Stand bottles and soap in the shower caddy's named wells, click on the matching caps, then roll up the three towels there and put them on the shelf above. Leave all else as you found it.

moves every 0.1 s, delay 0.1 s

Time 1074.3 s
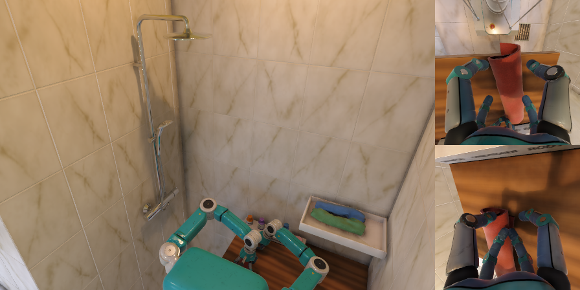C530 R564830528465591520522529407028t500467623i534500623m500509624r494500622e621790457 L538818489487599507404490473084t500549623i548500623m500451623r451500623e490758532

L497495500
hold
hold
hold
R501498499499500498500t500504500i495500500m500508500r488500502
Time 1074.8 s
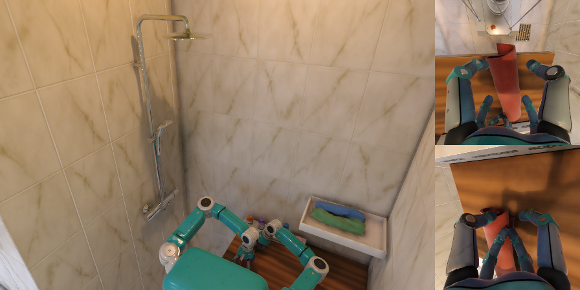C530 R564830528465591520522529407028t500467623i534500623m500509624r494500622e621791457 L537817489488599507404490472084t500549623i548500623m500451623r451500623e489758532

R502496498498500496500t500496500i503500500m500528499r468500501
R502495498498500495500t500487500i513500500m500536500r462500501
R502495498497500494500t500486500r470500500 L500499499
R502495498496500493500m500517499r483500499
R502494498496500493500
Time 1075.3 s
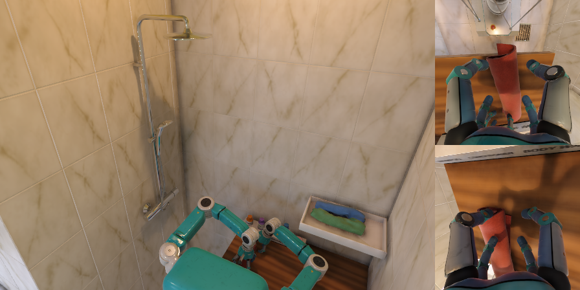C530 R566829527474595515524522405074t500455623i544500624m500543624r457500624e620786460 L537817489488599507404490472084t500549623i548500623m500451623r451500623e489758532

R501495498498500495500
hold
Rm500501500r499500500
hold
Rt500496500i504500500m500504500r496500500
R499496499499500499500t500487500i513500500m500512500r488500500 L495497500
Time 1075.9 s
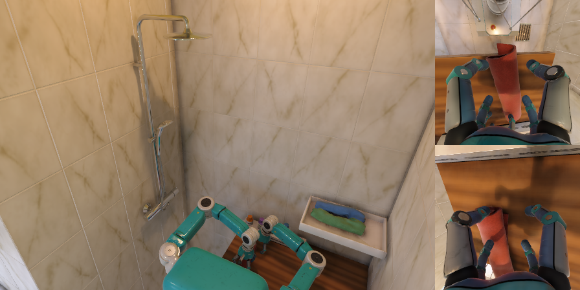C530 R566828527478597513525519405082t500452623i548500624m500548623r452500623e619784461 L537817489488599507404490472084t500549623i548500623m500451623r451500623e489758532

R498493499498500498500t500480500i520500500m500520500r480500500 L490495501
R497489500498500496500t500480501i523500500m500523500r477500500 L485493503501500500500
R496486499498500495500t500487500i516500499 L481492504
R495485498497500494500t500493499 L479491505501500501500
R494486497497499494500t500497499 L478491506
